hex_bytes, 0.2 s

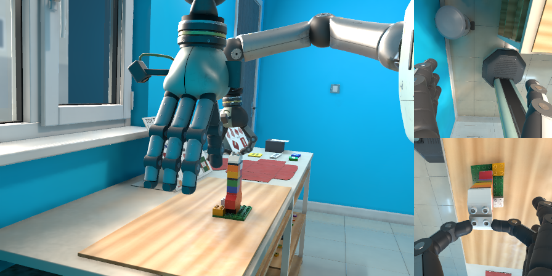R 97 186 1134, 12 99 -3, -95 13 29, 25, tips 0 -24 130, 23 78 145, 0 19 130, -23 84 143. L -9 94 471, 0 100 0, 36 0 93, 126, tips 0 76 145, 23 -74 147, 0 -74 147, -23 -74 147. Base. Camera 373, 1 12 99, 100 -5 0

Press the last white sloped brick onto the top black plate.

80E7E880D800800800EC0800800800800800800800800800800800800800800800800800800000800800800800800800800800800800800800800800800
